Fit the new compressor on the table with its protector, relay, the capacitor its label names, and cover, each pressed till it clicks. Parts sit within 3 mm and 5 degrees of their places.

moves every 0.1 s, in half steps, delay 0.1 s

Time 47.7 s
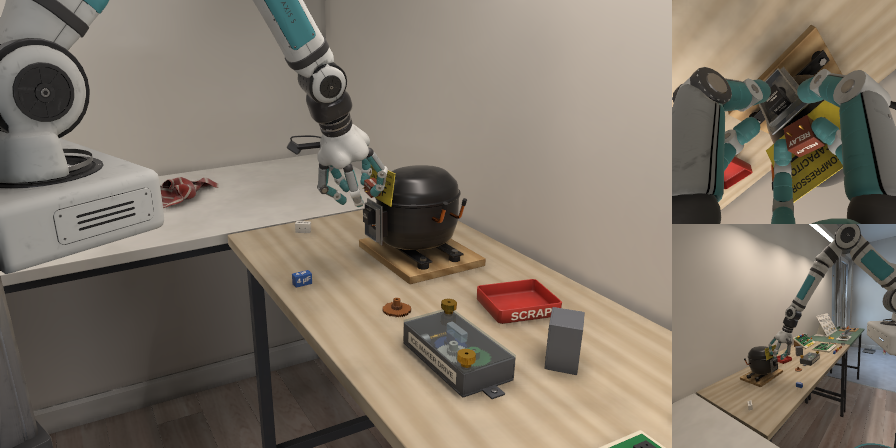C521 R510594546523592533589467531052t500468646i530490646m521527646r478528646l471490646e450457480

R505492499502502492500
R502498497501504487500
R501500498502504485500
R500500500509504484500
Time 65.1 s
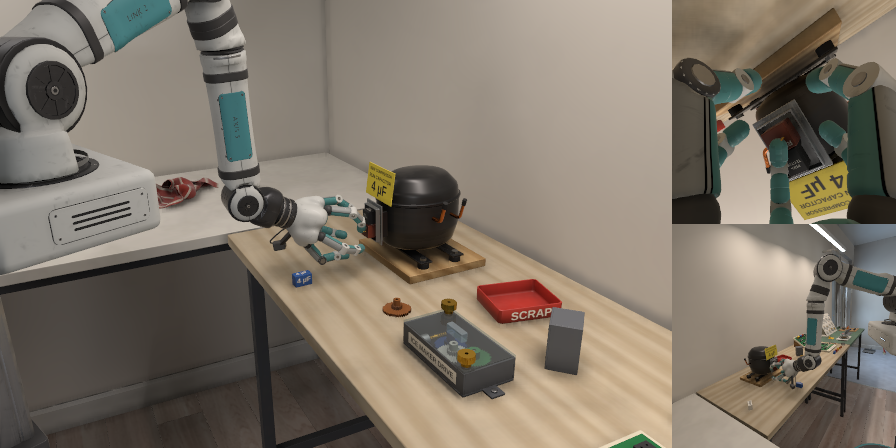C521 R507619550581545538541411520061t500457646i541487647m525535647r478521640l460487647e449491511

Rr490525510
R521504515r488529510
R509506508r488533511
R497506498r487536510
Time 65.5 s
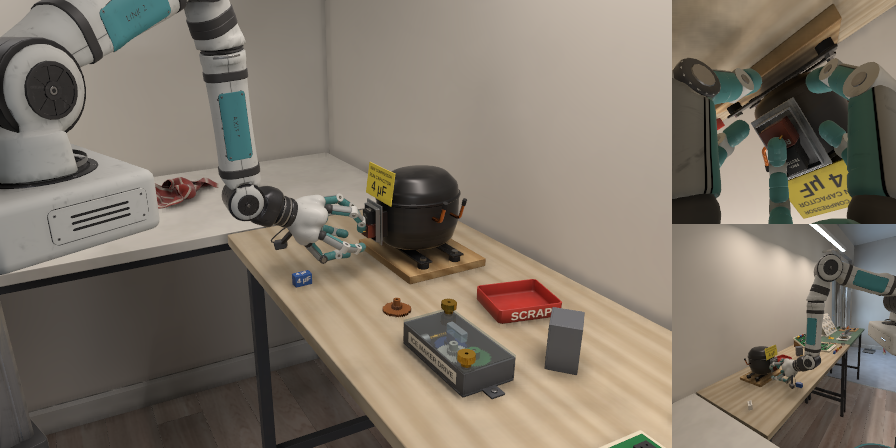C521 R508619550581545537540411520061t500457646i541487647m525535647r478519640l460487647e449491512

R487500487r487536507
R483492478r489535504
R489484471r490531501
R497482470r494519500
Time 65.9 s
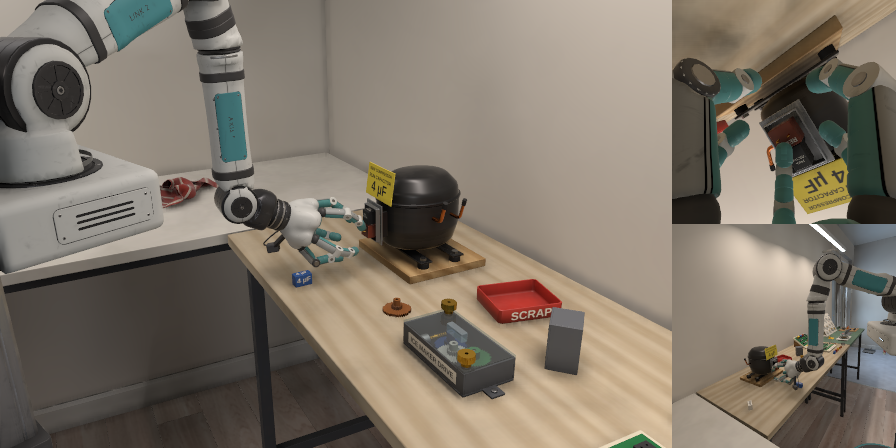C521 R504620548580546538542411520073t500457646i541487647m525535647r473540649l460487647e448490512

R498486480r499501499
R499494490r506481498
Rr507479498
Rr505484498
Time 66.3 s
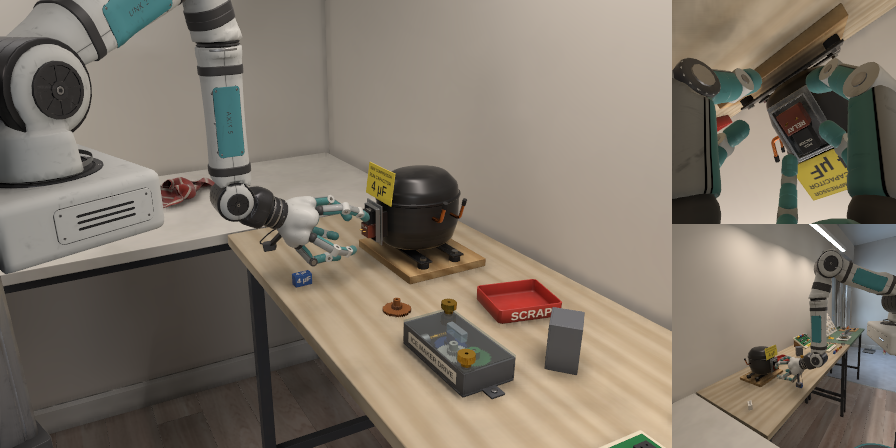C521 R503618544580546539542411520081t500457646i541487647m525535647r470551649l460487647e448487510

Rt500498501i502499500m501502500r501494499l497499500
R504500498499500502500t500498500r500498499
R507502495497500505500
R510504494498500508500
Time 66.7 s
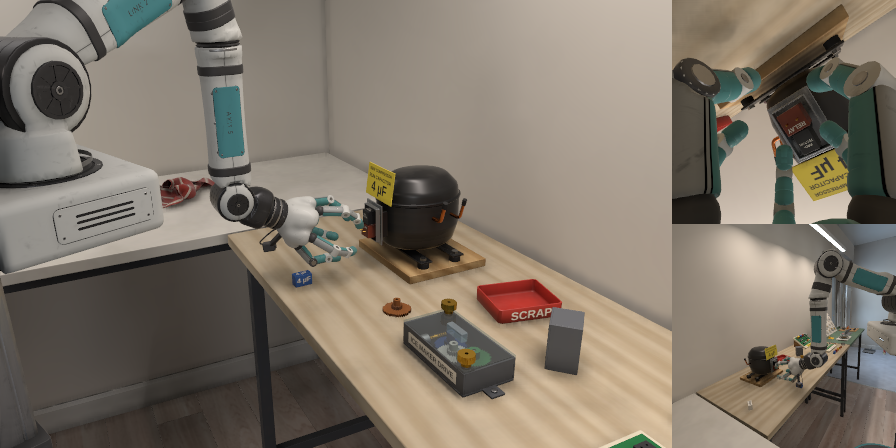C521 R503618544579547539542412521073t500456647i542486647m526536647r474537647l458486647e448487510

R512506495499500506500
R511506497497500505500
R509504496497500505500
hold
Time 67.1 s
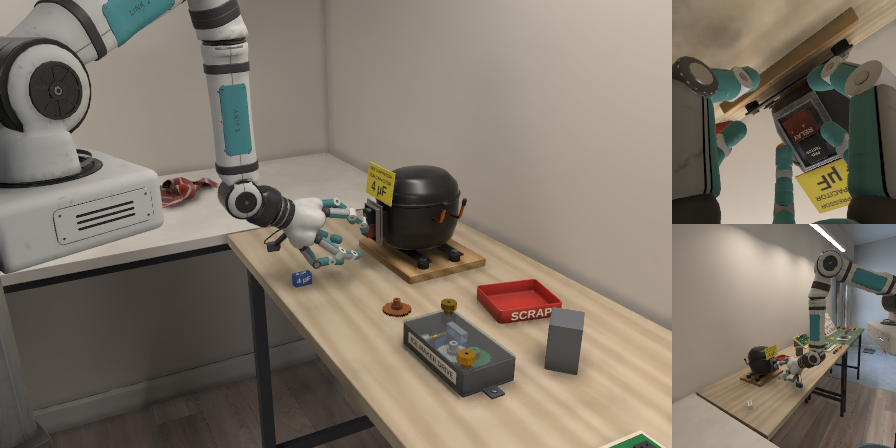C521 R505620543577552537546414523074t500455646i542486647m526537647r474536647l457486647e450486508

hold
hold
R506500501
R512502503
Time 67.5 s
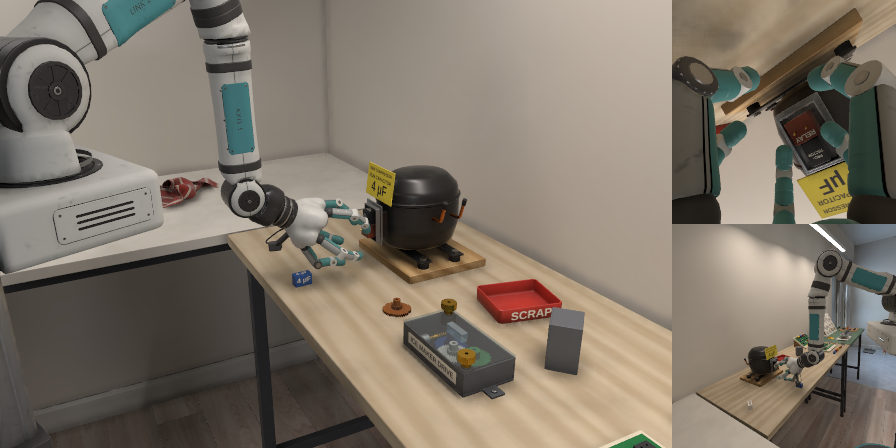C521 R506620543576553537547415523074t500455646i542486647m526537647r474536647l457486647e451486508

R516502505
R514500504
R509498501
hold
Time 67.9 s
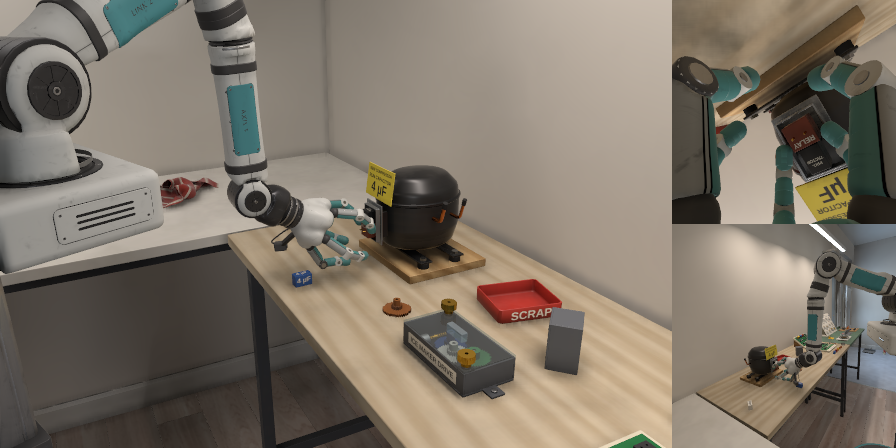C521 R509621545576553537547415523074t500455646i542486647m526537647r474536647l457486647e452487507

hold
Rt500503500i496501499m498497500r502497500l504501499
Rt500507500i493503499m496494500r504494500l508503499
R501498498t500509500i490503500m494492500r506492500l510503500
Rt500510500i490503500m494491500r506491500l511504500
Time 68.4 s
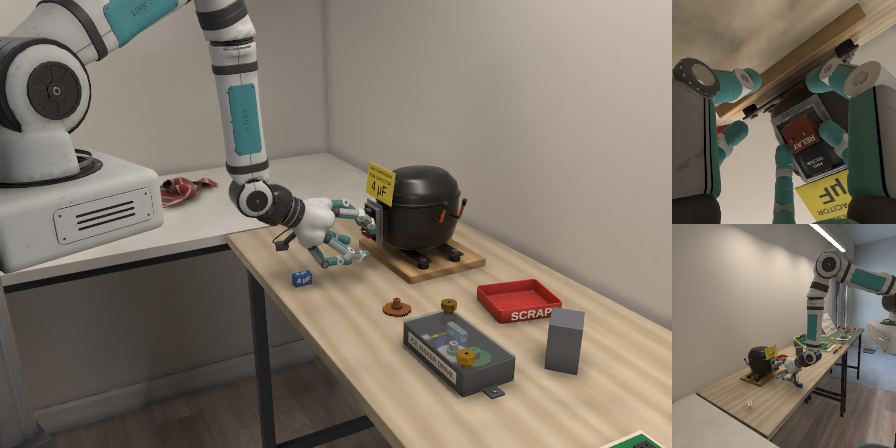C521 R509620545576553537547415523068t500458646i539487646m524534647r475534647l460487646e453487507

Rt500501499i498501499m499498499r502498499l502501499
Rt500499500m499499499r501499499
hold
Rt500499500
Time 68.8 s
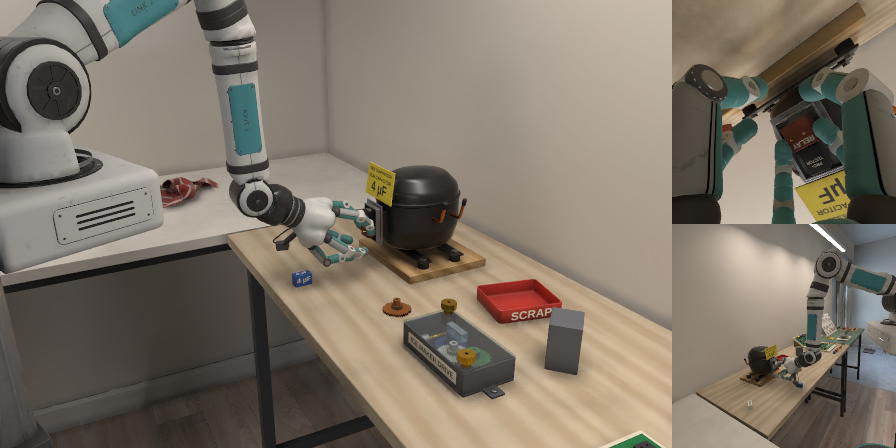C521 R510620545576553537547415523057t500464646i533489646m522529646r478530647l467489646e453487507

hold
hold
hold
hold
hold
hold
hold
hold
hold
hold
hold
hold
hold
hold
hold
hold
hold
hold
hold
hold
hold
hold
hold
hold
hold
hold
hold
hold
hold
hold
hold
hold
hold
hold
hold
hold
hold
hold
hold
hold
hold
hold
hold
R501498498
hold
R501498498
hold
R501498498
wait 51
R503498499
hold
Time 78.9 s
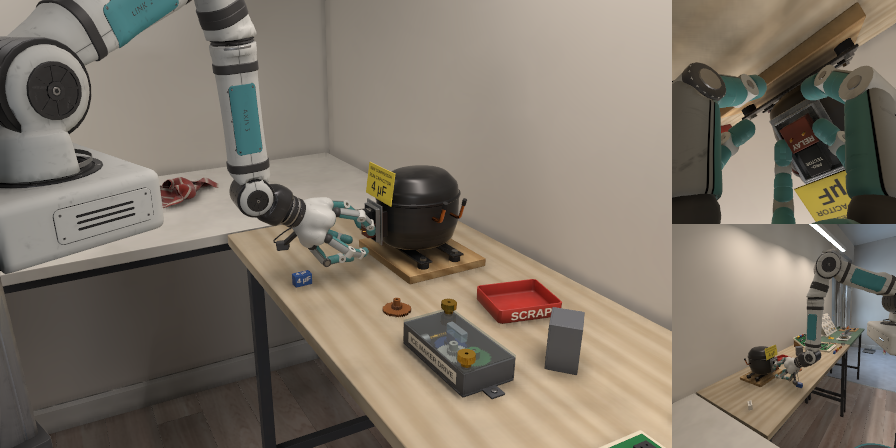C521 R510620545576553537547415523057t500463646i534489645m521529646r477529646l466489645e453487507

hold
R498500496
hold
R496498495
